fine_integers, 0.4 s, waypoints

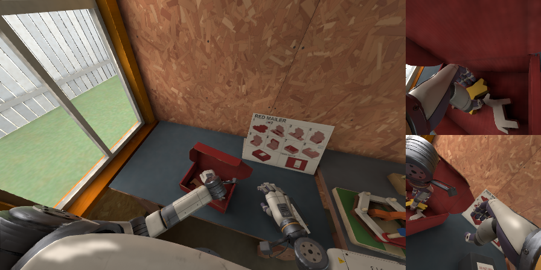R 391 -154 170, 49 19 -85, 80 31 52, 45, tips 15 18 124, 21 79 125, 4 79 125, -12 81 122, -27 83 109. L 457 75 20, -1 0 -100, -88 -47 0, 50, tips 16 -14 124, 21 -79 125, 4 -78 125, -12 -78 122, -27 -78 110. Camera 127 23 749, 67 20 -72, 28 -96 0
39070,-15411,17041,15628,22742,6423,4547,1527,1836,12427,2108,7863,12550,430,7903,12516,-1228,8115,12194,-2732,8319,10895,45672,7516,1963,26898,-16230,-109,4976,1562,-1366,12441,2096,-7934,12531,376,-7750,12501,-1235,-7805,12193,-2678,-7762,10975

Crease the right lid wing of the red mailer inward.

39374,-15411,17137,16109,22615,6533,5223,1521,1291,12426,2106,8058,12520,352,8031,12523,-1232,8094,12192,-2732,8325,10892,45671,7519,2566,26899,-16230,-109,4948,1462,-1466,12441,2094,-7939,12586,391,-7849,12504,-1288,-7936,12195,-2735,-8087,10970
